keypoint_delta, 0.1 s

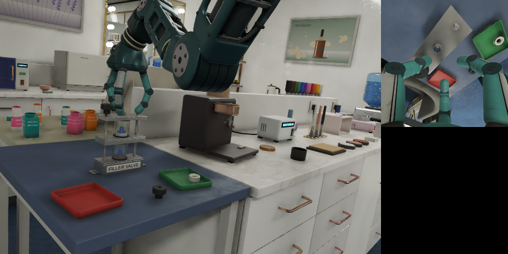R -154 105 759, 0 100 0, 83 0 -56, 52, tips 0 -35 153, 29 17 152, -29 17 153. Camera 1160, 2 18 98, 99 -11 0

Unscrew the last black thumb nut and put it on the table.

R484500497496500504502500497t500494501i500500500m500500499
